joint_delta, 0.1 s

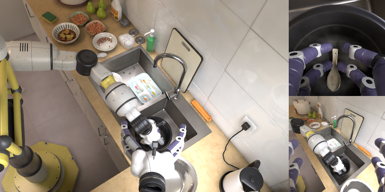R joints 71 45 -16 97 106 -91 69, 711 -316 685, 31 83 -45, 95 -32 6, 202, tips 29 -117 235, 29 116 235, -29 116 235, -29 -116 235. L joints 79 -4 -94 62 -122 76 -12, 868 -117 48, 40 4 -92, 12 -99 0, 24, tips 29 25 235, 29 -25 235, -29 -24 236, -29 11 232. Torso joints 537. Camera 489 -673 1648, 21 47 -86, 96 -26 9

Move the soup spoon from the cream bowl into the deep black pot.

R499500500500500500500500i500500500 L499502499503498498502499t500500500i500500500m500511497r500488495
